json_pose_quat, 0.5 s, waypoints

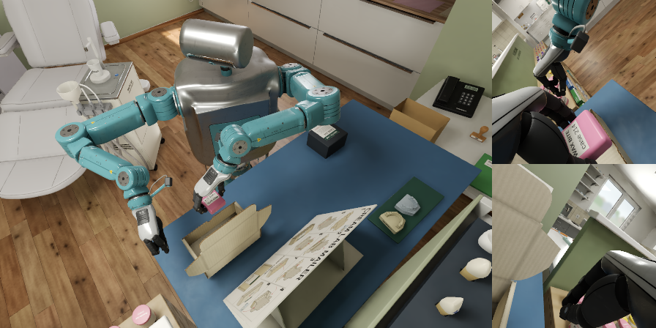R 562 -302 141, 34 16 -93, 94 -6 34, 0, tips 14 39 124, 18 50 125, 6 43 73. L 466 -143 183, -1 1 -100, -45 89 1, 51, tips 16 -14 125, 21 -80 125, 4 -80 125. Base. Camera 936 -109 898, -62 11 -77, 24 97 -6
{"right": {"position": [0.562, -0.302, 0.141], "rotation": [0.063, 0.704, 0.684, 0.182], "gripper": 0.000, "thumb": [0.014, 0.039, 0.124], "index": [0.018, 0.050, 0.125], "middle": [0.006, 0.043, 0.073]}, "left": {"position": [0.466, -0.143, 0.183], "rotation": [0.003, 0.230, -0.973, -0.005], "gripper": 0.051, "thumb": [0.016, -0.014, 0.125], "index": [0.021, -0.080, 0.125], "middle": [0.004, -0.080, 0.125]}, "base": [0.000, 0.000, 0.000]}

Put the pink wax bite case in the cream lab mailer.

{"right": {"position": [0.562, -0.301, 0.141], "rotation": [0.063, 0.703, 0.684, 0.183], "thumb": [0.015, 0.042, 0.124], "index": [0.017, 0.052, 0.125], "middle": [0.006, 0.043, 0.072]}, "left": {"position": [0.495, -0.159, 0.121], "rotation": [0.001, 0.214, -0.977, -0.001], "gripper": 0.036, "thumb": [0.016, -0.030, 0.122], "index": [0.021, -0.069, 0.124], "middle": [0.005, -0.074, 0.124]}}
